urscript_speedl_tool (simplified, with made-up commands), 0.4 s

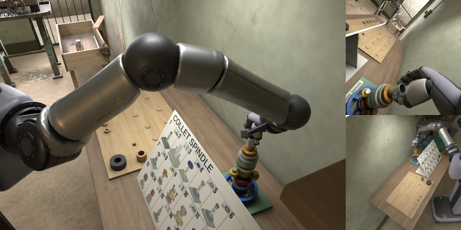R 210 476 487, 1 100 3, -9 -3 99, 20, tips 12 21 105, 19 53 106, 6 54 106, -8 36 47. Base. Camera 730, -1 62 78, 100 1 0

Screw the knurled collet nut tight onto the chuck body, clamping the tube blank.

speedl(in_tool([0.077, 0.039, -0.076, -0.01, 0.02, -0.37]), a=5)
rq_move(45)
set_thumb([0.000, -0.056, 0.001])
set_index([0.002, 0.065, 0.000])
set_middle([0.000, 0.063, 0.000])
set_ring([0.000, -0.003, 0.013])
set_base([0.000, 0.000, 0.000])
